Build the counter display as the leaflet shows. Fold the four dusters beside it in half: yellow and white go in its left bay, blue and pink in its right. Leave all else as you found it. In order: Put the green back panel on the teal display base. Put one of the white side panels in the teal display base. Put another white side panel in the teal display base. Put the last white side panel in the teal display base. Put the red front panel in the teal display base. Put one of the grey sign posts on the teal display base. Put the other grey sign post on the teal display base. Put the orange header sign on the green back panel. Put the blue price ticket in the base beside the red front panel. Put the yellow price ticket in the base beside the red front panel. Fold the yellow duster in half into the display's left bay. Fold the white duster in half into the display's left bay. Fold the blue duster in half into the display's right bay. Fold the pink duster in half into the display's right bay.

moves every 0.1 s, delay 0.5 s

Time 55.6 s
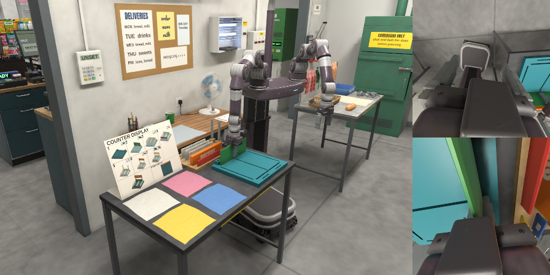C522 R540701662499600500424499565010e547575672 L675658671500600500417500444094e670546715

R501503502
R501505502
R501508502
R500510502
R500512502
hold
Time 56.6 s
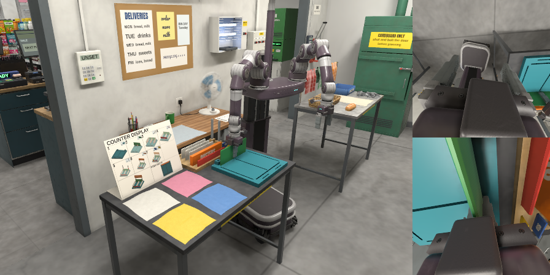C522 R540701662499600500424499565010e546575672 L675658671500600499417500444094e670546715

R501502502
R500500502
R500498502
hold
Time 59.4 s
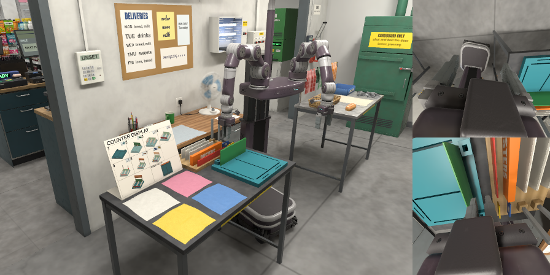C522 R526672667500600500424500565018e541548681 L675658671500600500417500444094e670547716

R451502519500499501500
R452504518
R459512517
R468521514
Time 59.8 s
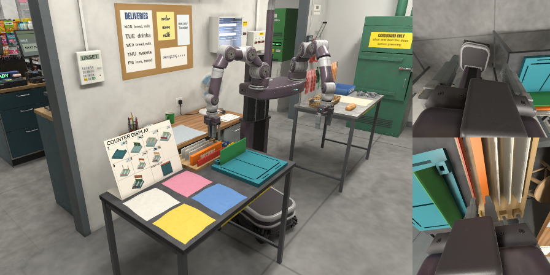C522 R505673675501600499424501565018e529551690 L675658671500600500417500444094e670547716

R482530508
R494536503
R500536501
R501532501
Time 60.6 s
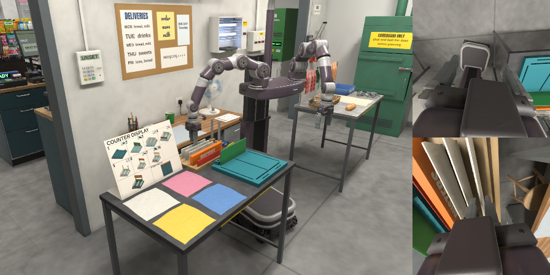C522 R478688685501600500423501564018e514571701 L675657671500600499417500444094e670547716

R501503501
hold
hold
hold
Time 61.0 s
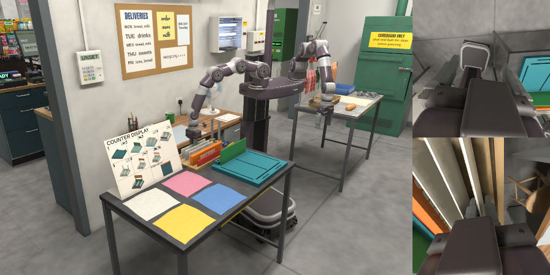C522 R478699685500600500424500564018e513583700 L675658671500600499417500444094e670547716

hold
R500499500
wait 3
R501499500500500500482
hold
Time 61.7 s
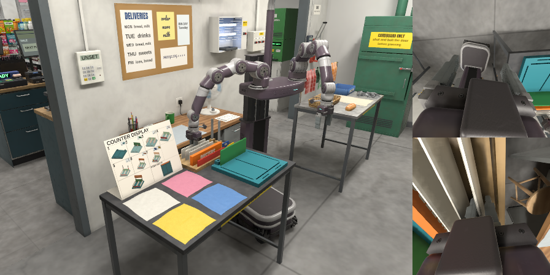C522 R478700685500600500424500564018e513585700 L675658671500600500417500444094e670547716

hold
R500499501
hold
hold
R500494501
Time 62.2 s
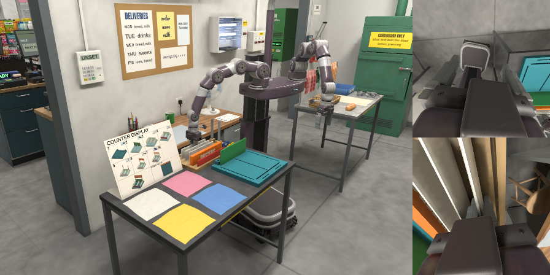C522 R478701684500600500424500564010e513585700 L675658671500600500417500444094e670547716

R500487501
R500476501
R501467501
R501458501
R501452501
R501451500
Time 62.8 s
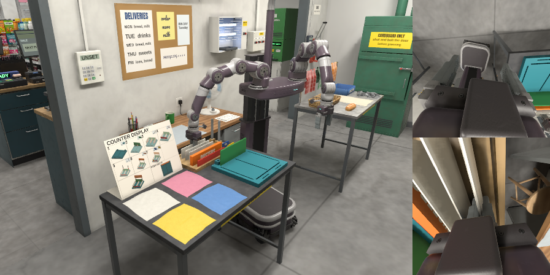C522 R478699684500600500424500564010e513585700 L675658671500600500417500444094e670547716

R504454497500499499500
R510467490500494499500
R517481483500487499500
R522491477500483500500
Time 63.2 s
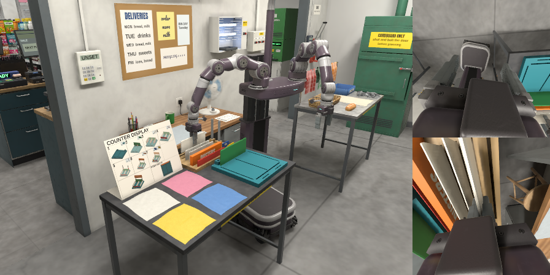C522 R478685684499600499424500564010e514572701 L675658671500600500417500444094e670547716

R524496474500483500500
R525497474500483500500
R525497474499482500500
R525497474499482500500
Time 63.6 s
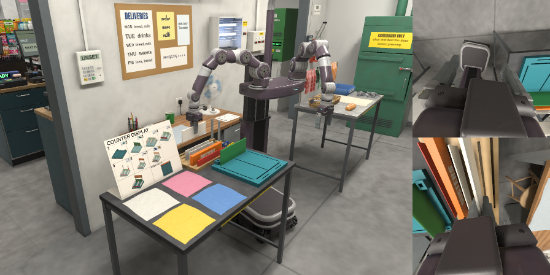C522 R481669681500600499420500560010e518557701 L675657671500600499417500444094e670547716

R525497475500483499500
R525497475500483499500
R524497474499482500500
R524497474499482500500
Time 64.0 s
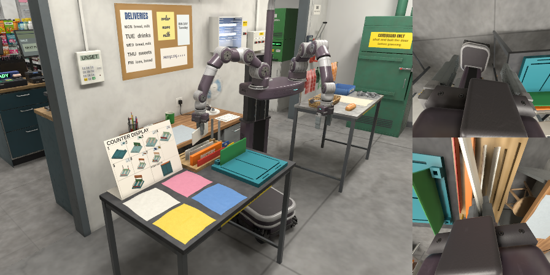C522 R491667670499600500407499537010e524553693 L675658671500600500417500444094e670547716

R524497474500483500500
R524497474500483500500
R524497475499482500500
R524497475499482500500
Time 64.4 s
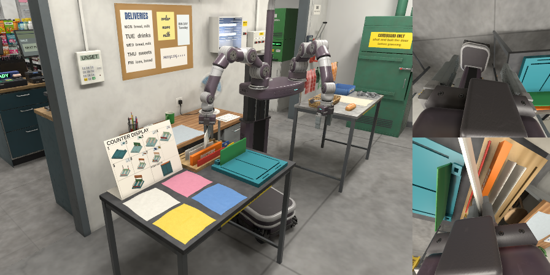C522 R501667658500600500401500511010e530552686 L675658671500600500417500444094e670547716

R524497475499483500500
R524497474500483500500
R525497474500483500500
R525497475499482500500
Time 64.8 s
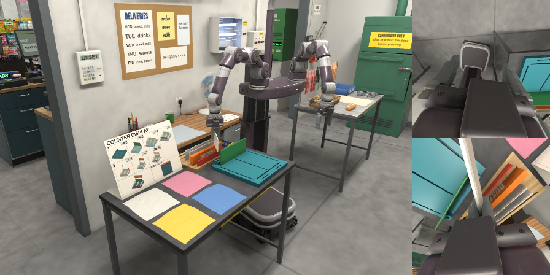C522 R512666646499600500401499485010e538552678 L675658671500600500417500444094e670547716

R524496475499482499500
R524496474500483499500
R524498475500483500500
R522501476499483500500
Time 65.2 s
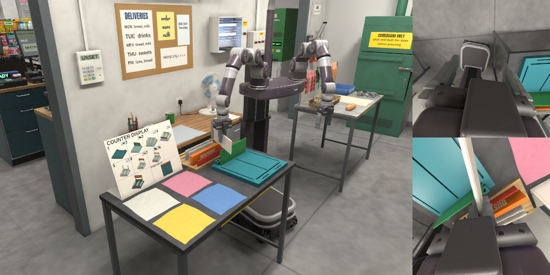C522 R522665635499600500408499460010e545553672 L675658671500600500417500444094e670547716

R519507480499484500500
R513520487499490500500
R506533495
R502541500
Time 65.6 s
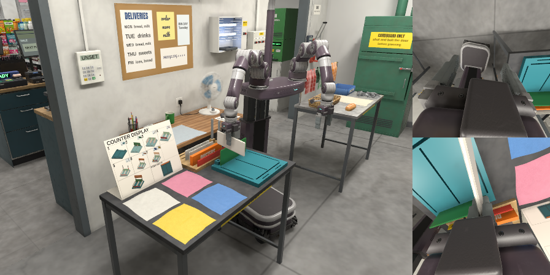C522 R533664623500600500422500437010e552555666 L675658671500600500417500444094e670547716

R500541502
R500537502
R500532502
R500523503
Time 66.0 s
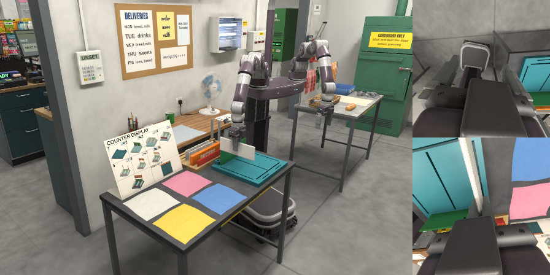C522 R539671615500600500435500424010e557562661 L675658671500600500417500444094e670547716

R500513503
R500504502
R500500502
hold
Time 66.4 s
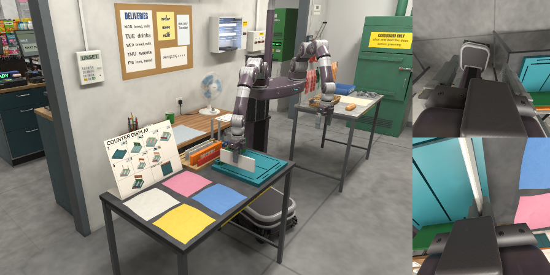C522 R540688615500600499435500424010e556577659 L675658671500600500417500444094e670547716

hold
hold
R500500501
R500502501500501500500
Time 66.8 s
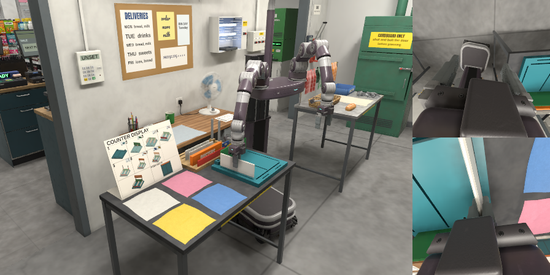C522 R540694615500600499435499424010e556583658 L675658671500600500417500444094e670547716

R500502502
R500502502
R500503502501500500500
R501503502
R501503501
R500502502
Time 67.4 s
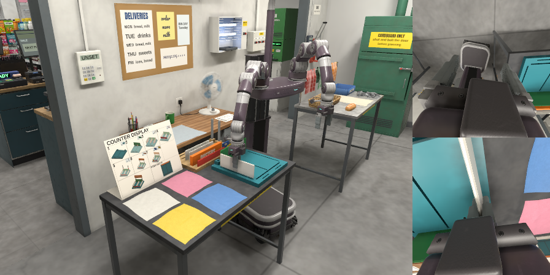C522 R540694615500600499434499425010e556584658 L675658671500600500417500444094e670547716

R500500501
R500499501
hold
hold
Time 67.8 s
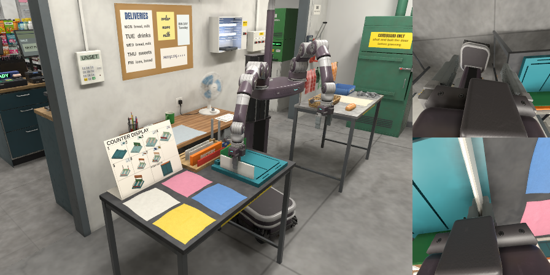C522 R540696615500600500434500425010e556586658 L675658671500600500417500444094e670547716

R500501501
R500503501
R500504501
R500504502
R500503502
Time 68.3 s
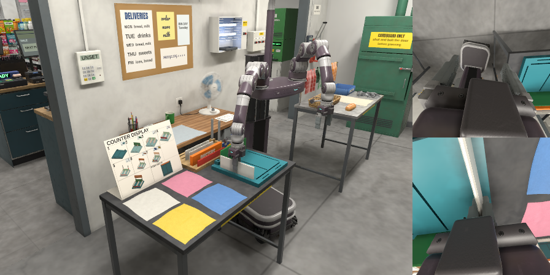C522 R540697615500600500434500425010e556588658 L675658671500600500417500444094e670547716

R500502501
R501502501
R501503501
R501504501
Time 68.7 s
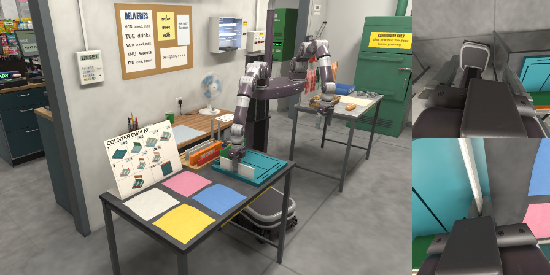C522 R540699615500600500434500425010e556589658 L675658671500600500417500444094e670547716

R500506501
hold
hold
hold
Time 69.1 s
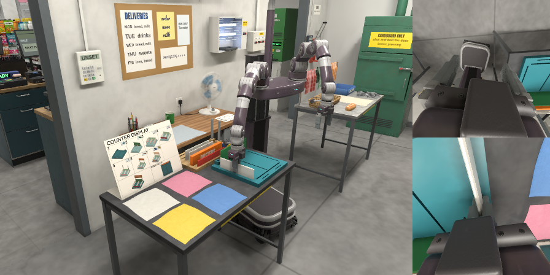C522 R539700615500600500434500425010e556591659 L675658671500600499417500444094e670547716

R501504502
R501502502
R501501502
R501499502
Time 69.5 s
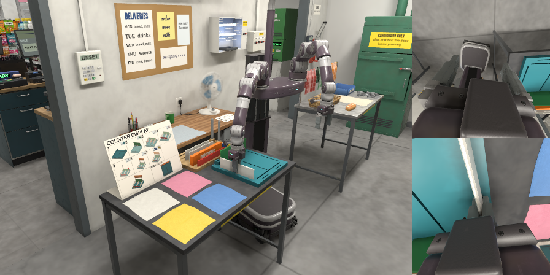C522 R539700615500600500434500425010e556592659 L675658671500600499417500444094e670547716

hold
R500498501
R500497501
hold
hold
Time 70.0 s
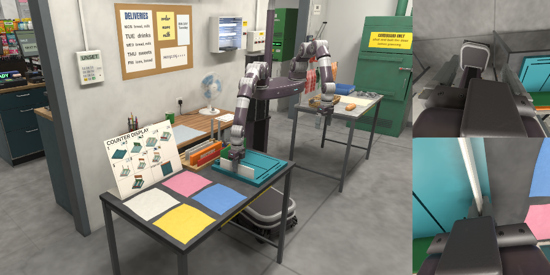C522 R539700615500600500434500425010e556591659 L675658671500600500417500444094e670547716

hold
hold
R500496502
R500493502
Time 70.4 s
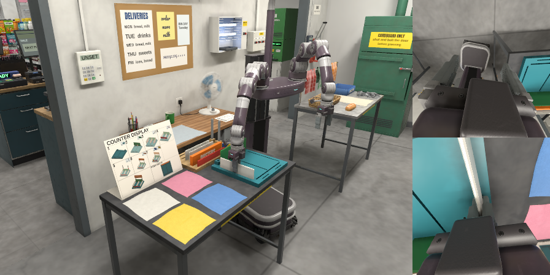C522 R540700615500600500434500425010e556591658 L675658671500600500417500444094e670547716

R501491501
R501489501
R500490502
R500492501
hold
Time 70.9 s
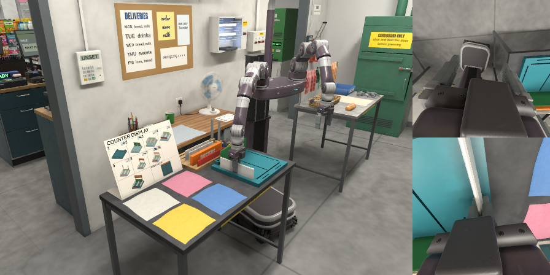C522 R539699615500600500434500425010e556590658 L675658671500600500417500444094e670547716

R500500501
R500504502
R501506502
R501506501
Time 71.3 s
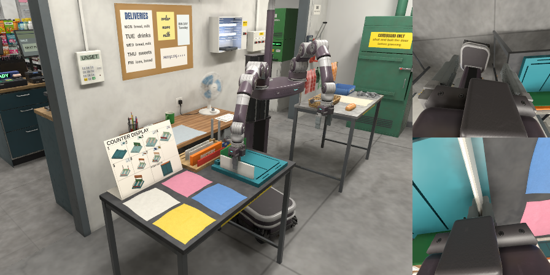C522 R539696615500600500434500425010e556587658 L675658671500600500417500444094e670547716

R500504501
R500503502499500500500
R500502502
hold
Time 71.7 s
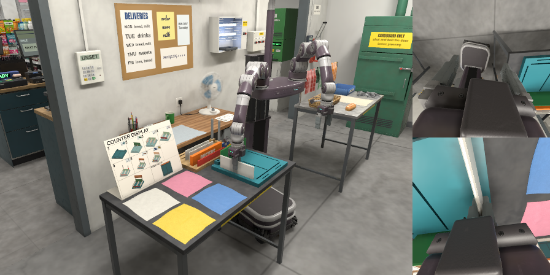C522 R540697615500600500434500425010e556587658 L675658671500600500417500444094e670547716

R500500501
hold
hold
R501499501
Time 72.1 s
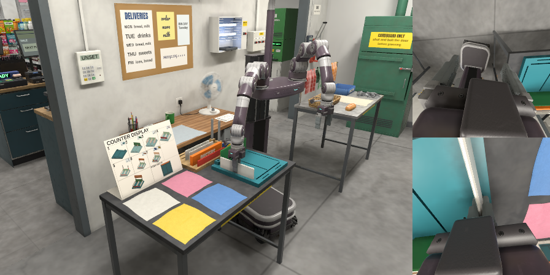C522 R540700615500600500434500425010e556590658 L675658671500600500417500444094e670547716

hold
R500499501
hold
hold
hold
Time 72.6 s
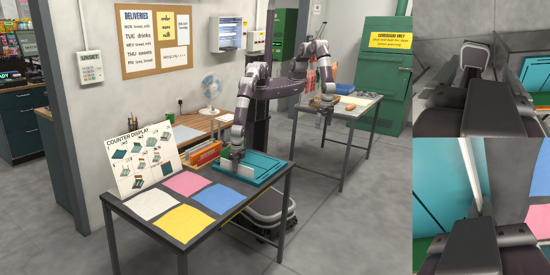C522 R539700615500600500434500425010e556591659 L675658671500600500417500444094e670547716

hold
R500498501
hold
hold
hold
R500497501
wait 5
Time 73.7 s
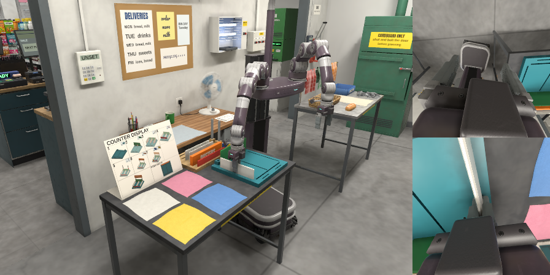C522 R540700615500600500434500425010e556591659 L675658671500600500417500444094e670547716

hold
R500498501500500500509
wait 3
R501497502
R501496502499501500509
R500496502
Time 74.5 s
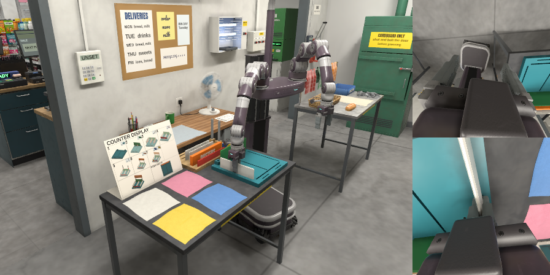C522 R539700615500600500434500425010e556591659 L675658671500600500417500444094e670547716

R500496501500500500500
R500495501
R501495501
hold
hold
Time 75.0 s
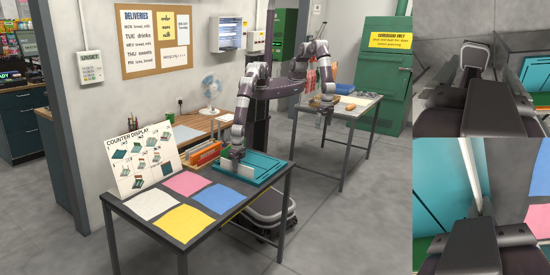C522 R540700615500600500434500425011e556590658 L675658671500600500417500444094e670547716

hold
R500498501500500500490
R500497502
R500495502
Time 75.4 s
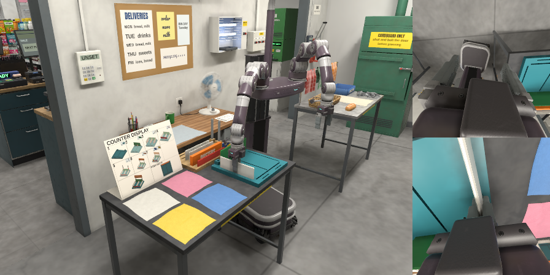C522 R540698615500600500434500425011e556589658 L675658671500600500417500444094e670547716

R500493502
R500491501
R500492501
hold
R500499501
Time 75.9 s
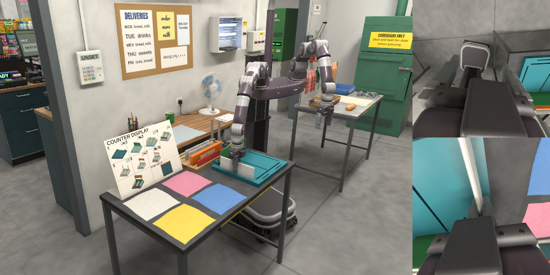C522 R540698615500600500434500425010e556589658 L675658671500600500417500444094e670547716

R500503501
R501506501
R501507502
R500505502
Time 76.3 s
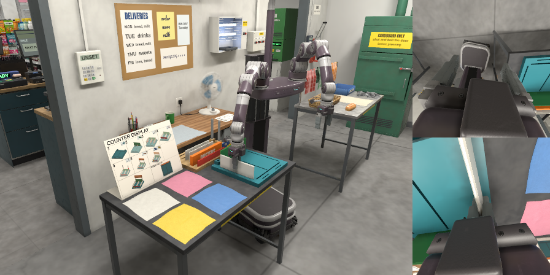C522 R540696615500600500434500425010e556586658 L675658671500600500417500444094e670547716

R500503501
R500502501
R500501501
R500500501
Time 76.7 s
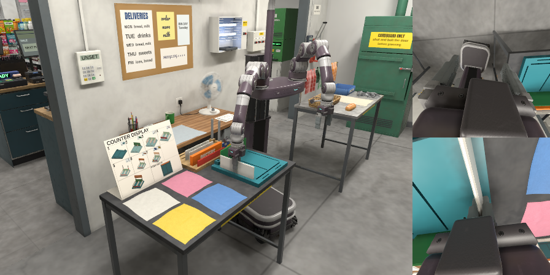C522 R540697615500600500434500425010e556588658 L675658671500600500417500444094e670547716

hold
R500500501
hold
R500501502
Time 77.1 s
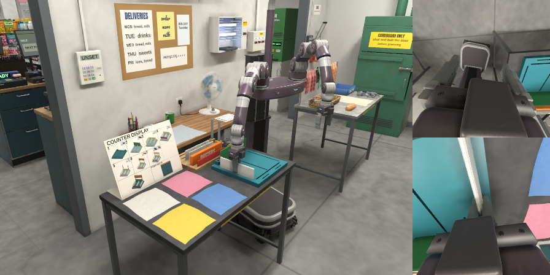C522 R540700615500600500434500425010e556590658 L675658671500600500417500444094e670547716

R500502502
R500504502
R500506502
R501507502
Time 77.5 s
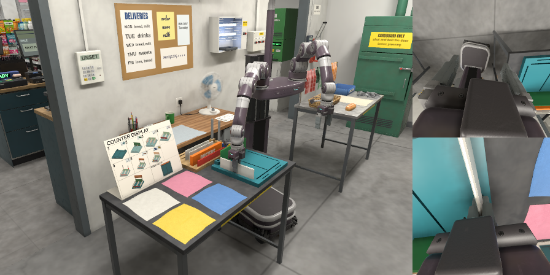C522 R540700615500600500434500425010e556591659 L675658671500600500417500444094e670547716

R501508502
hold
hold
hold
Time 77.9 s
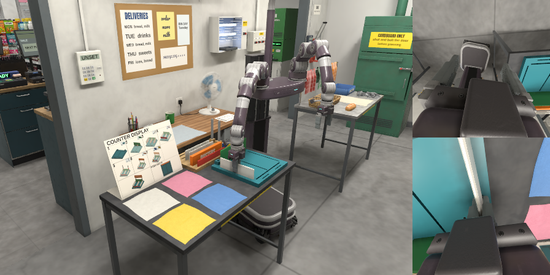C522 R540700615500600500434500425010e556592659 L675658671500600499417500444094e670547716

hold
R500507502
R500505502
R500504502
R501502502
R501500502
hold
R500499502
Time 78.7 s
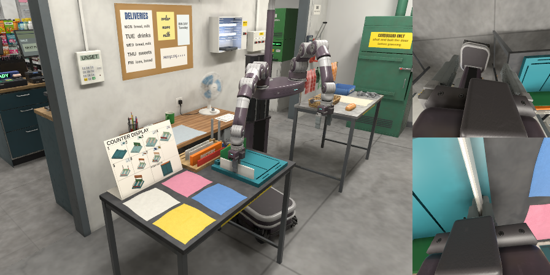C522 R539700615500600500434500425010e556592659 L675658671500600499417500444094e670547716

hold
hold
R500499501500500501509
hold
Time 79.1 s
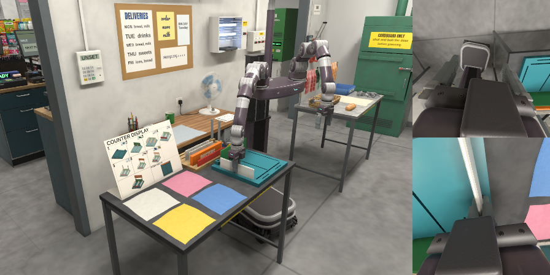C522 R540700615500600500434500425010e556591659 L675658671500600500417500444094e670547716

hold
hold
R501498501500500500509
hold
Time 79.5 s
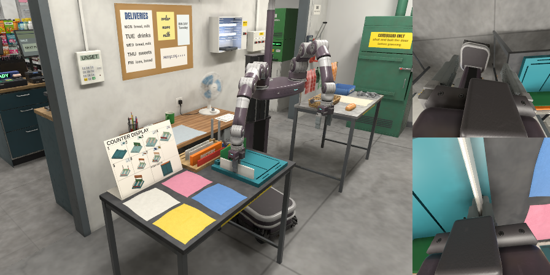C522 R540700615500600500434500425010e556591659 L675658671500600500417500444094e670547716

R500497502
R500496502
R500495501
hold
R500497501
hold
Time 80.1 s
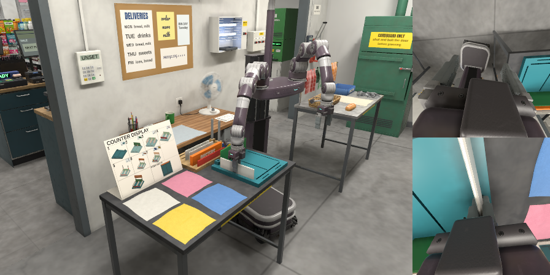C522 R540700615500600500434500425011e557591658 L675658671500600500417500444094e670547716

hold
R500499502499500500490
R501501502
R501502501
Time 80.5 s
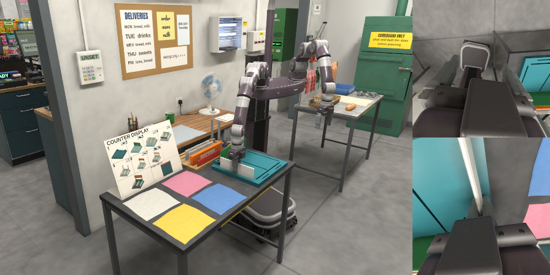C522 R540699615500600500434500425011e556590658 L675658671500600500417500444094e670547716

hold
R500499501
hold
hold
R500499502500500500510
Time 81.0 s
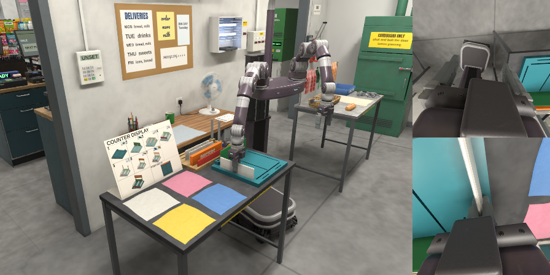C522 R540700615500600500434500425010e556590659 L675658671500600500417500444094e670547716

R500499502500500500508
hold
hold
hold
hold
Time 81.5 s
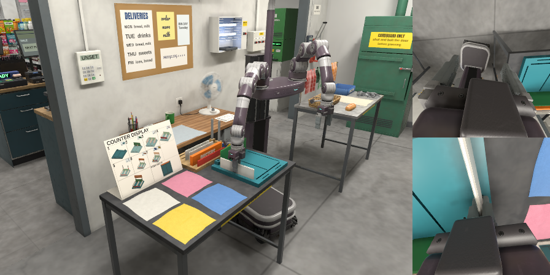C522 R540700615500600500434499425015e556591659 L675658671500600500417500444094e670547716

R501496501
R501493501
R500488501
R500483501
R500478501
R500476501
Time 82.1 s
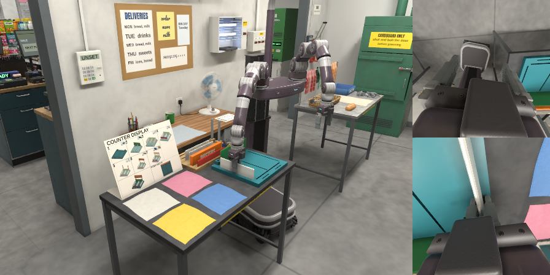C522 R539700615500600500434500425018e556591659 L675658671500600500417500444094e670547716

R499476500
R498479499
R496490497
R495502495
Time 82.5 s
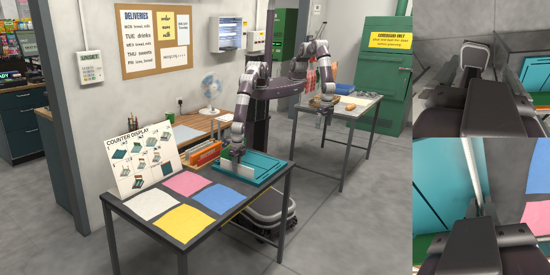C522 R540695615500600499434499425018e556586658 L675658671500600500417500444094e670547716

R496507497
R499505499
hold
R501503502
